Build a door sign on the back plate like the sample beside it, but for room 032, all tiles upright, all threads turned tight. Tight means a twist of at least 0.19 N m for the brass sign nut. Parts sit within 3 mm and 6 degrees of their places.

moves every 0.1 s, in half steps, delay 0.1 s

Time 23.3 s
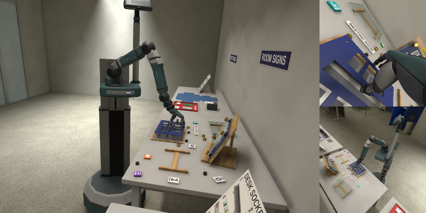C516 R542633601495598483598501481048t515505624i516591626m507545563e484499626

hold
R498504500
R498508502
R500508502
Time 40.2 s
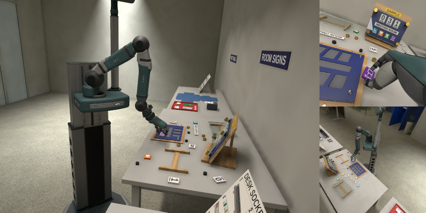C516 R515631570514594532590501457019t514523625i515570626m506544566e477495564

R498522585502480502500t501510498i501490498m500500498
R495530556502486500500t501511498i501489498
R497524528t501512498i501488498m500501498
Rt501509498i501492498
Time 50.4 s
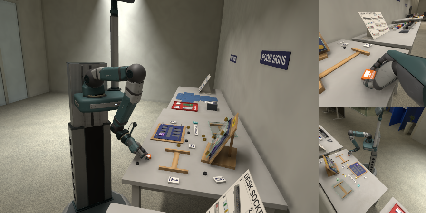C516 R493642512575566511514501401019t516523624i515569626m506545563e476529513

R500502500500500500500t500508498i501492498
Rt500503500i500497500
Rt500499500i500501500
Rt500497500i500503500
Rt500496500i500505500
hold
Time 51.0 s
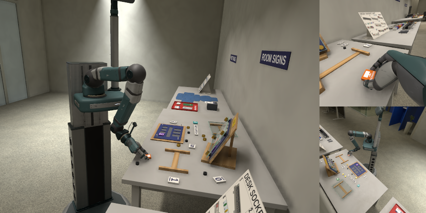C516 R493642512575565511514501401023t515520624i515570626m506545563e476529513

Ri500504500
Rt500498500i499504500
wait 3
Rt500502500
R500498498i499503500
R500478498500500502500
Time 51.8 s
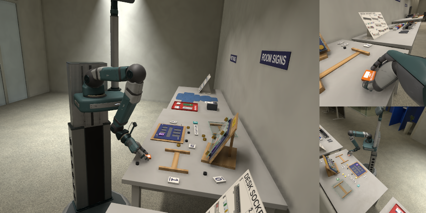C516 R493642512575566511514500401027t516518624i515574626m506545563e476529513

R502460498498496508500i500502500
R506466499493484527500m500499505
R508484500487470546500i501499500m500500506
R512494500480456559500m500500506
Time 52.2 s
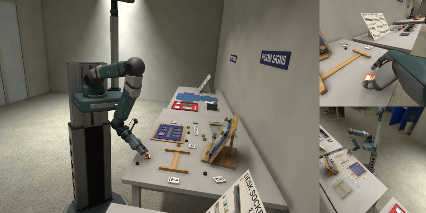C516 R493637512565575514521499402026t516519624i515576626m506544566e473514516

R512494500475444565500m500500506
R512494502470434559500i500499500m500499505
R509494504467430553500
R509496504463426544500
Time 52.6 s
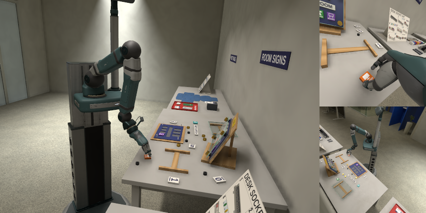C516 R494637512522596515559499419026t516519624i515575626m506544573e467498522

R509498506458422537500
R506500509454422528500
R504502511453424524500
R500502512450428517500
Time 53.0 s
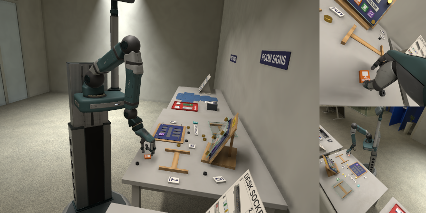C516 R494636512496599488592499461025t516519624i515575626m506544574e468496527

R498502512449434511500
R498504510456448504500
R498504508467466502500
R499502504482482499500
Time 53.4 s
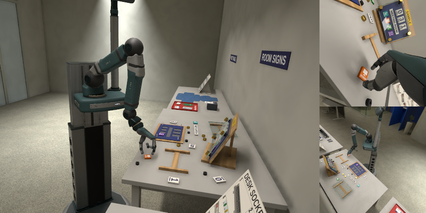C516 R494637513501590456600500502025t516519624i515575626m506544574e472500528

hold
hold
hold
R500508500496496501500t500497500i500503500
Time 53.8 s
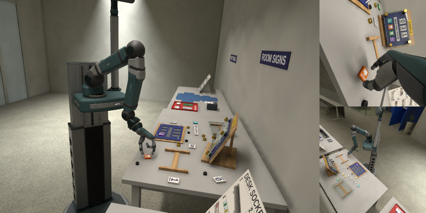C516 R494637513504587452600500507025t516519624i515575626m506544574e473501528

R502518502492490500500
R501526504492492500500
R502526502
R500518500
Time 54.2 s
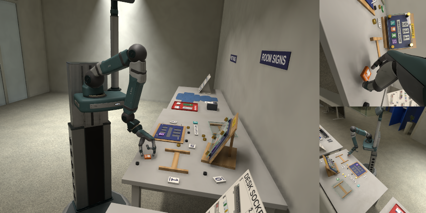C516 R495641514506585448599500512029t515516624i515578626m506544574e476507527

R500508500500500500500
hold
hold
Rt500506500i500495500
hold
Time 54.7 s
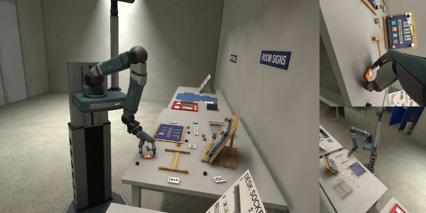C516 R495642514506585448599500512029t515517624i515577626m506544574e477508527

Ri500495500
Rt501505500i501494500
Ri501494500
Rt501504500i501494500
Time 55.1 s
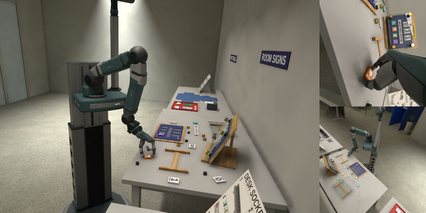C516 R495642514506585448599500512021t515522624i515573626m507544574e477508527

R498502500t500505500i500493500
Rt501502499i501496499
Rt501506499i501492498m500500499
Rt501510498i502488497m500500497
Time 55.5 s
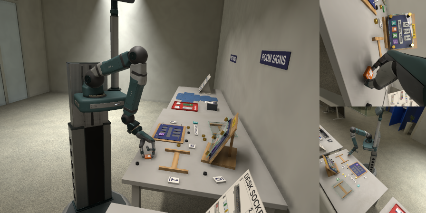C516 R495642514506585448599500512019t514523624i515571626m507544574e477508527

R500500498506506501500
R501500496518516501500t502511498m500500497
R503498494530530502500m500500497
R502498492539540499500t502510498i501490498m500500497
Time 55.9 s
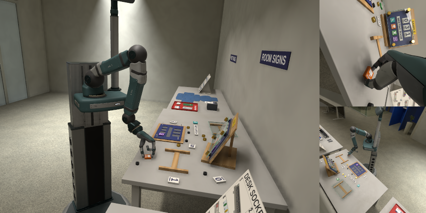C516 R495642514501590457600500502018t514524624i515570625m507544570e475505527

R502498490541548498500t502511498i502489498m500500497
R502500492540550493500t502510498i501490498m500500497
R500500492536552491500t502509498i501491498m500500497
R498500491535554488500t502510498i501490498m500500497
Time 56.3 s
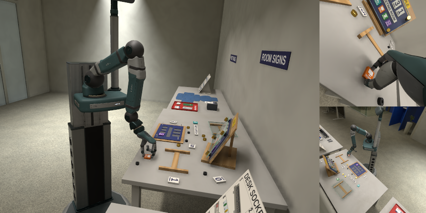C516 R495642513495599484595500468018t514524624i515570625m507544566e471501525

R498500491534554484500t502511498i502489498m500500497
R495502493530554481500m500501498
R495502495528554479500i501489498
R493502495527552475500
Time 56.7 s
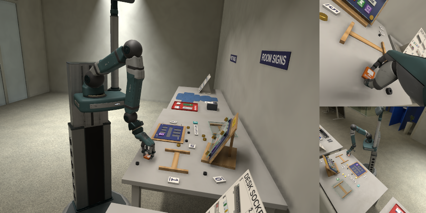C516 R495642513506600507576500435018t515524624i515570625m507545563e470501523

R493502497526552472500
R491504496524550468500
R492504498520544469500
R492504498517536473500
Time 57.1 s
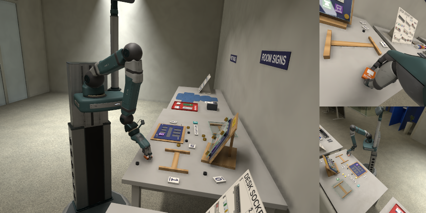C516 R494641512531594518550500413018t515524624i515570626m507545563e471506519

R494504499510524480500
R496504499504512489500
R500488502
R502462502
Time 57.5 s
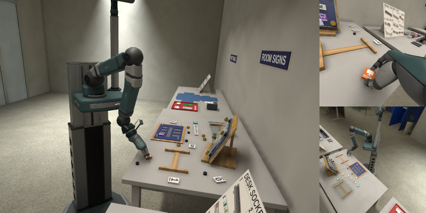C516 R494641512542589518539500408018t515524624i515570626m507545563e472509518

R517450519500492500500t501509498i502491498
R542458547500482500500t500506499i501494499
R559476572500474500500t500505499i501495499m500500502
R565490586500470500500i500494499
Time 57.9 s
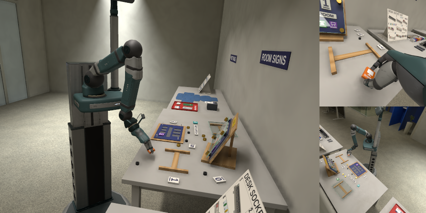C516 R501633520539589522549500413019t515524624i515570626m507545563e472500527

R562498593500470500500t500507499i501493499
R556500598502470498500t500508498i501492498
R554500602502470498500t500509498i501491498m500500499
R547500605502470500500t500510498i501490498
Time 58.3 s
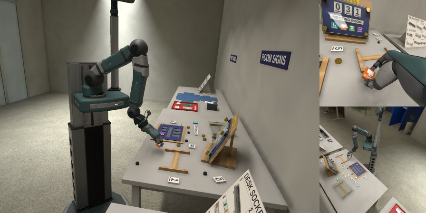C516 R512633540534589531566501425019t515524624i515570625m507545565e477499542

R540498608502470498500t501511498i502489498
R534498608502472498500m500500499
R530500612502472498500i501489498
R525500613502472500500
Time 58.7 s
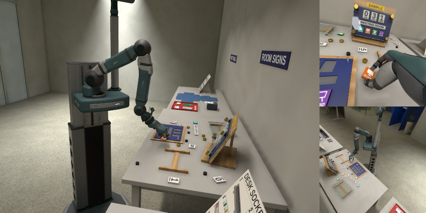C516 R519633561527589538580501440018t515524624i516570626m507545563e480499556

R517500613502472500500
R511498612502472498500
R505498613502472498500
R499498614502472500500
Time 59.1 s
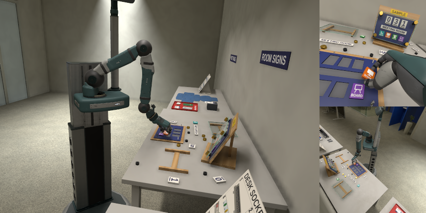C516 R522632584520588543590501456018t515524624i515570626m507545563e480499571

R494500615502472500500
R488500614502474500500
R488508595502478500500
R487520569502484500500
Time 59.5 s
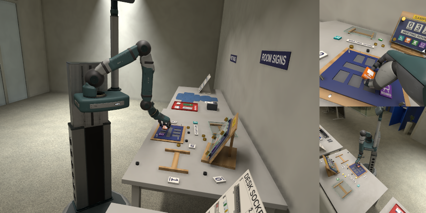C516 R520633605511588546596502473018t515524624i515570626m507545563e478500584

R491524539
R497514518500496500500t500508498i501492498
R497504506t500505499i501495499m500500501
Rm500500502
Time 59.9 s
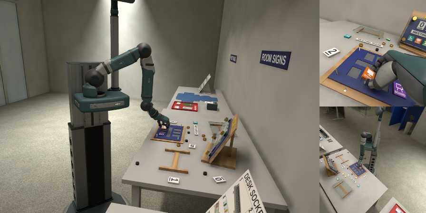C516 R519636610509588546597502477019t515523624i515570625m507545563e479503587

hold
Rm500499502
R500500500502500498500
R502502500505502495500
R502504498506504491500
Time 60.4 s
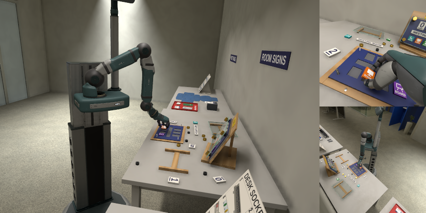C516 R519636611510588547597501477019t515523624i515570626m507544566e479504588

R500510498
R498514498
R498510500
R498504502500500500500
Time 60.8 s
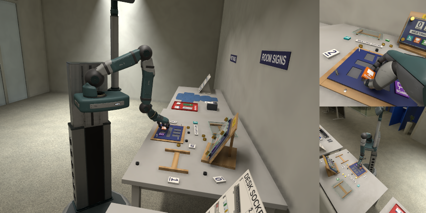C516 R519638611514586549597498476019t515523624i515570626m507544566e481507588

R496500501
hold
R498500498497498504500
R501502496495498507500
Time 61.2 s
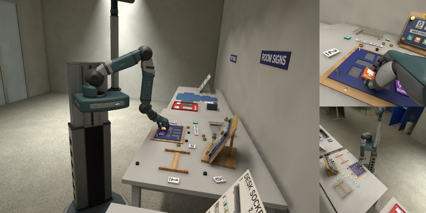C516 R519638611513586549597499476019t515523624i515570626m507544566e481507588

R501502494495498507500
R501502494497500504500
Rt500506499i500494499
Rt500508499i500493499
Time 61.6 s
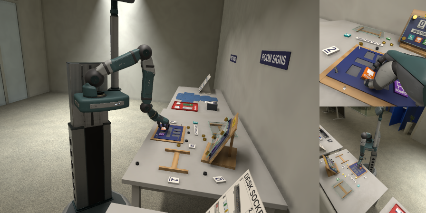C516 R519639610510588546597501477019t515523624i516570625m507544566e480506587

Rt500509498i500492498m500501499
Rt501510498i501491498m500501498
Rt501511498i501490498
Rm500500498
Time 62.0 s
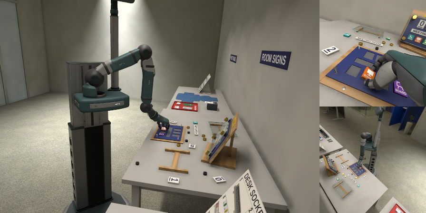C516 R519639610510588546597501477018t515523624i515570625m507545564e480506587

Rt501509498i501492498m500500499
Rt500503500i500497500m500500501
Rt500499500i500501500m500500501
Rt500497500i500503500
Rt500496500i500505500
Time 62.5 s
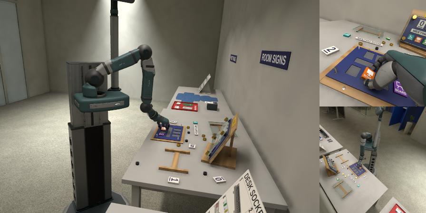C516 R519639610510588546597501477021t515522625i515571625m507545564e480506587

hold
hold
Rt499498500i499503500
Rt499498500i499504500
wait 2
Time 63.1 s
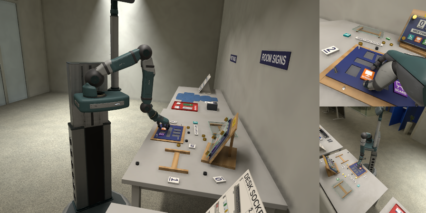C516 R519639610510588546597501477026t515518624i515575625m507545564e480506587

Rt500498499
R500498500
R500482500t500499500
R502466500t500501500m500500501
R500472500i500499500m500499505
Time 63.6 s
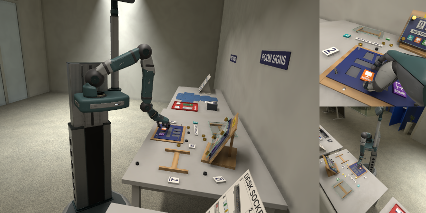C516 R519635610510588546597501476028t515517624i515577625m507545565e479502587

Rt500501500m500499507
Rm500499507
hold
R502498500498498500500t500504500i500495500m500500503
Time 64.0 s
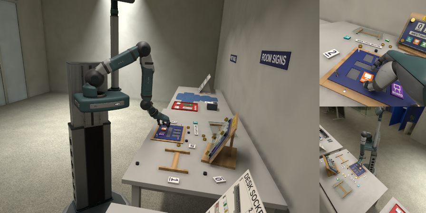C516 R519634610510588546597501476026t515518624i515576625m507543572e478501587

R518498501490490498500
R540498504479478494500i500495500
R564500506467466492500t500503500
R578500505458458488500t500508499i501492498m500500499
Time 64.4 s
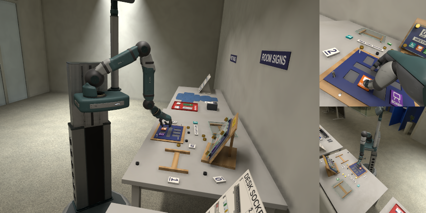C516 R526634610508593535599496490020t515522624i515570625m507543574e478501586

R585500504454452487500t500502500i500499500m499500500
R587500502451450489500t500507499i501491499m500500499
R587502500451450489500t500498501i500503501m500500501
R586502496453450489500
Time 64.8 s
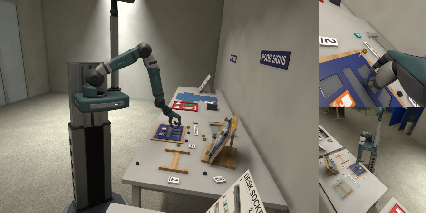C516 R544635610508600505596491527011t515527624i516564625m507543573e480504585

R585502494454450487500
R581502493455452489500
R567502492463460491500
R550502493473470493500
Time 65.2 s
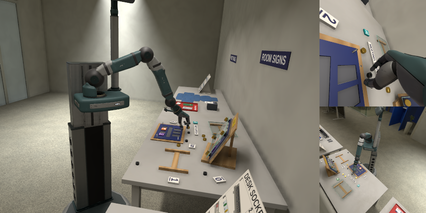C516 R560635607518596479581498559017t515524624i516569625m507543574e484510585

R525502497487484495500
R508500500
hold
R500498500500500500500
hold
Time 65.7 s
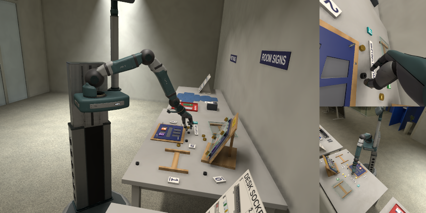C516 R564635607521594474577500564017t515524624i516569625m507543574e484512585

hold
R501504496509512504500
R505508495519526510500
R507512493524536515500
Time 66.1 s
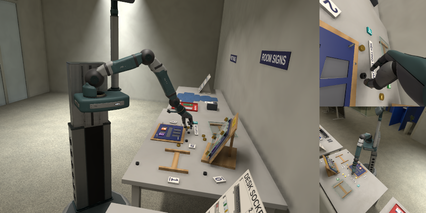C516 R564636607518596477580499560017t515524624i516569625m507543574e485513584

R507514493525538517500
R505522495518528512500
R503530496509514506500
R500524498504504501500
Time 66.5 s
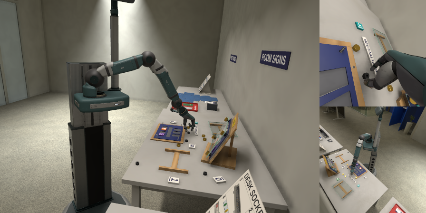C516 R565640606505599489591500541017t515524624i516569625m507543574e487517583

hold
R498502500500500500500i499501500
hold
hold
Rt500505500i500496500
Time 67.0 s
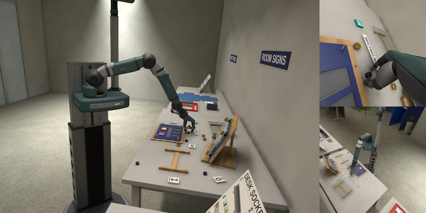C516 R565642606505599489592500540017t515524624i515569625m507543574e487518583

hold
Rt500506500i500495500
Rt500506500i500495500
Ri500495500
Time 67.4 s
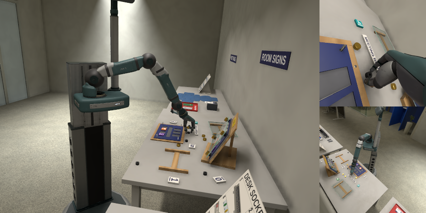C516 R565641606505599489592500540010t515528625i515564625m507543574e487518583

Rt501506500i501495500
Rt501506499i501495500
Rt501503499i500499500
Rt501506498i501496498m500500499
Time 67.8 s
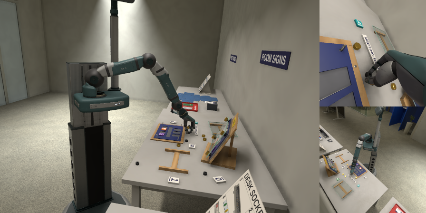C516 R565641606505599489592500540006t515531625i516561626m507543574e487518583

Rt501510497i501492497m500500497
R498498500t501512497i501490497
R498480500t501511497m500500497
R500456500m500500497
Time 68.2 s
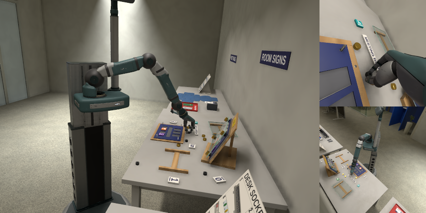C516 R565640606505599489592500540004t515532624i515560625m507543571e487517583

R500442500m500500497
R500446500
R500466500m500500497
hold
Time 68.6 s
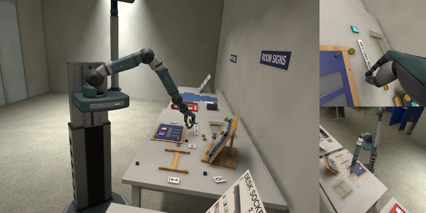C516 R565630606505599489592500540004t515532624i515560625m507544568e484509582

hold
Rm500500497
B500500501
B503500509
Rt501510497m500501498 B508500525
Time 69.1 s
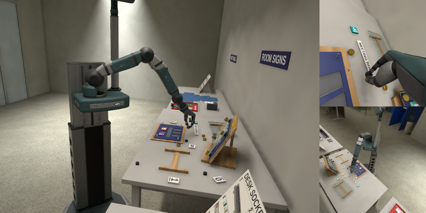C516 R565630606505599489592500540004t515532624i515560625m507544564e484509582

R500500500 B514501546
R500500502 B518501565
B521502575
B522502579
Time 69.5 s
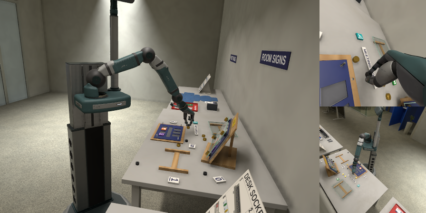C516 R564630620506599490586500550005t515533624i515560625m507545563e486509588

R500498500 B522502577
B519502567
B515501552
R500500500 B508501531
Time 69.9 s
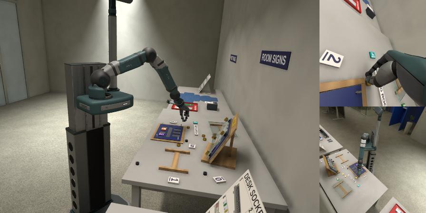C516 R558630643508599491576500565005t515533624i515560625m507545563e487509597

R500500498
R501500496
hold
Ri502489496
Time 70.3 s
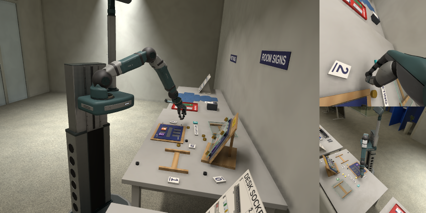C516 R556630647508599491573500568005t515533624i515560625m507545563e487509598

hold
hold
hold
R469500490500498500500
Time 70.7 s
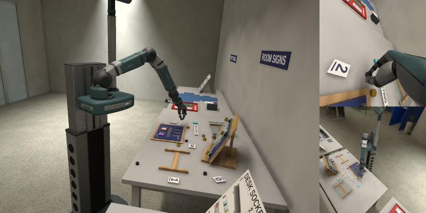C516 R556630647508599491573500568005t515532624i516560625m507545563e487509598

R439500480500496500500
R410500469500496500500
R399502462500496500500
R394504459500494500500
